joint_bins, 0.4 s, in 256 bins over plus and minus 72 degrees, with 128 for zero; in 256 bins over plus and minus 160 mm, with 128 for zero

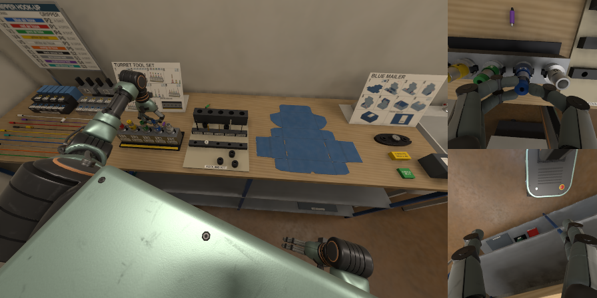R joints -36 10 135 8 -98 -83, 227 -257 47, 1 0 -100, 1 100 0, 126, tips 0 -75 146, 12 74 147, -12 74 147. L joints 19 52 76 47 -100 98, 462 585 162, -2 3 -100, 34 -94 -4, 13, tips 0 17 129, 12 -13 131, -12 -13 131. Torso joints 869. Base. Head 24 57. Camera 116 31 737, 50 23 -84, 41 -91 0

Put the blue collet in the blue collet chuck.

128 128 128 128 128 128 255 128 128 128 128 128 128 128 128 128 128 128 128 128 128 128 0 128 128 128 128 128 128 128 128 128 128 128 128 128 128 128
